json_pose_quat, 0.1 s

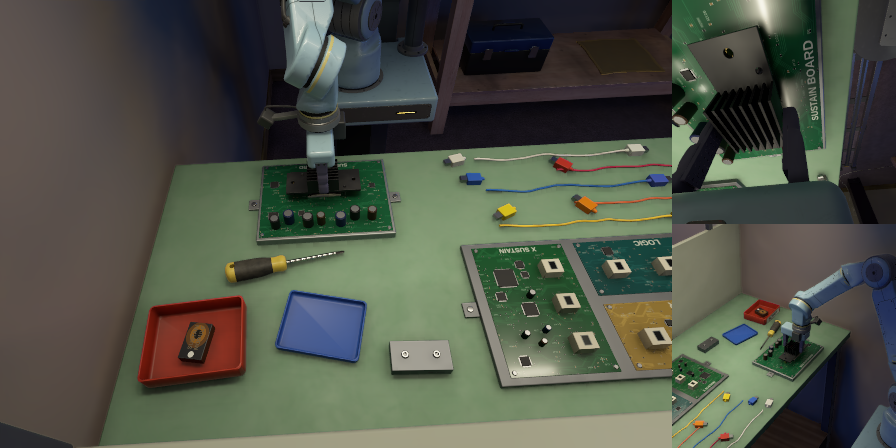R 517 -92 62, 0 0 -100, -100 0 0, 60. Camera 1055 -79 570, -61 1 -79, 5 100 -3
{"arm": {"position": [0.517, -0.092, 0.062], "rotation": [0.002, -0.706, 0.708, 0.001], "gripper": 0.060}}

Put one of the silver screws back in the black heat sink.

{"arm": {"position": [0.519, -0.092, 0.081], "rotation": [0.002, -0.709, 0.705, 0.001]}}
